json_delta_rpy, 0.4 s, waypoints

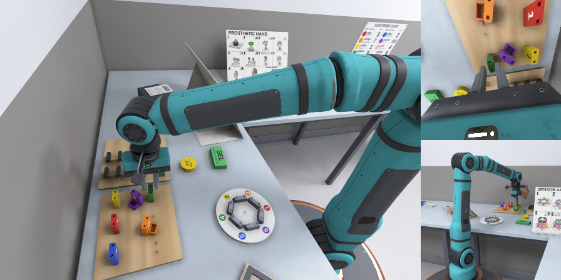R 580 -309 851, 0 0 -100, 98 -18 0, 21. Camera 639 74 1353, -40 -65 -65, -89 44 10

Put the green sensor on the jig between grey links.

{"arm": {"position": {"x": 0.2, "y": -0.1, "z": -23.8}}}
